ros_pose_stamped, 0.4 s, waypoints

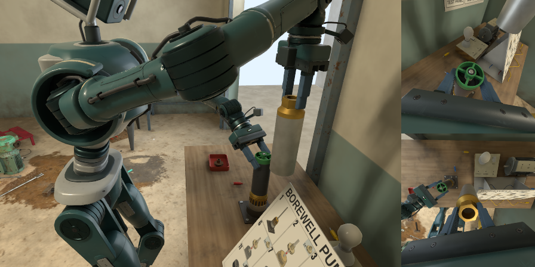R 509 -209 451, 0 0 -100, 25 -97 0, 40. L 506 -71 202, 40 -71 -58, -87 -50 1, 52. Base. Camera 268 -746 633, 6 90 -44, 100 -6 1
right_pose: {position: {x: 0.5086, y: -0.2086, z: 0.4512}, orientation: {x: 0.992, y: 0.127, z: -0.002, w: 0.001}}
right_gripper: {position: 0.0399}
left_pose: {position: {x: 0.5063, y: -0.0709, z: 0.2025}, orientation: {x: 0.770, y: -0.444, z: 0.395, w: 0.232}}
left_gripper: {position: 0.0520}
base: {forward: 0.0000, left: 0.0000, turn_left: 0.000}

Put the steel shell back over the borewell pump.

right_pose: {position: {x: 0.5079, y: -0.2083, z: 0.4544}, orientation: {x: 0.992, y: 0.127, z: -0.002, w: 0.001}}
right_gripper: {position: 0.0004}
left_pose: {position: {x: 0.5055, y: -0.0709, z: 0.2028}, orientation: {x: 0.770, y: -0.444, z: 0.396, w: 0.232}}
left_gripper: {position: 0.0720}
base: {forward: 0.0001, left: -0.0001, turn_left: -0.001}
